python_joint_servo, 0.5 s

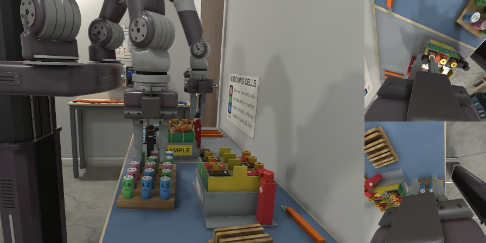R joints 30 15 43 106 0 15 51, 322 -339 178, 0 0 -100, -99 -16 0, 35. L joints -9 23 39 95 -2 23 -60, 412 136 178, 0 1 -100, -94 -33 0, 20. Torso joints 825. Base. Camera 404 -817 349, -5 98 -21, 100 5 3
right.servo_j([0.523, 0.267, 0.759, 1.848, 0.001, 0.270, 0.889])
right.gripper.move(0.035)
left.servo_j([-0.158, 0.399, 0.689, 1.655, -0.036, 0.401, -1.044])
left.gripper.move(0.020)
torso.move(0.825)
base.move(0.000, 0.000, 0.000)

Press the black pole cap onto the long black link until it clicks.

right.servo_j([0.524, 0.267, 0.759, 1.848, 0.005, 0.270, 0.884])
left.servo_j([-0.489, 0.575, 0.582, 1.435, 0.004, 0.545, -0.862])
left.gripper.move(0.000)
